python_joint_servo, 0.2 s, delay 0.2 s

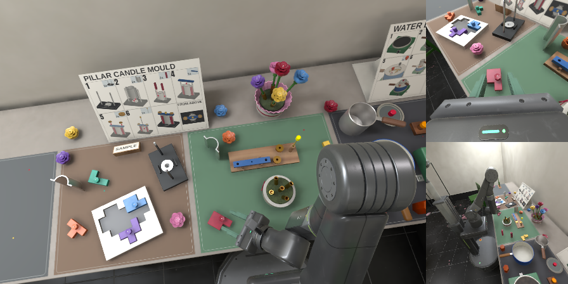R joints 5 47 132 121 50 1, 343 155 885, 46 62 -64, 81 -59 0, 46. Torso joints 478. Base. Camera 276 182 1775, 36 -1 -93, -14 -99 -4
arm.servo_j([0.089, 0.819, 2.310, 2.106, 0.875, 0.013])
arm.gripper.move(0.046)
torso.move(0.478)
base.move(0.000, 0.000, 0.000)

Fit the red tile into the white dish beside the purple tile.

arm.servo_j([0.087, 0.843, 2.303, 2.120, 0.884, -0.007])
